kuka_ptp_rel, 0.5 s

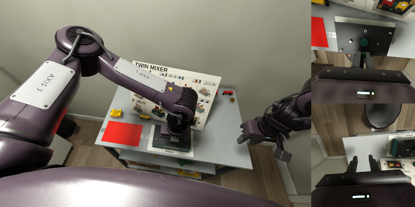R joints 124 75 -131 132 -79 1 -37, 343 -301 192, 0 0 -100, -1 100 0, 34. L joints 93 4 -113 105 -67 -3 11, 337 -33 99, -1 0 -100, 1 -100 0, 14. Torso joints 839. Base. Head 9 56. Camera 126 7 688, 56 9 -83, 16 -99 0

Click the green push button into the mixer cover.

R: PTP_REL {A1 0.02, A2 0.20, A3 -0.05, A4 -0.07, A5 -0.03, A6 -0.04, A7 -0.24}
L: PTP_REL {A1 -0.58, A2 -0.54, A3 -0.42, A4 -0.77, A5 0.46, A6 -0.40, A7 -0.47}
L: GRIP(0.1)
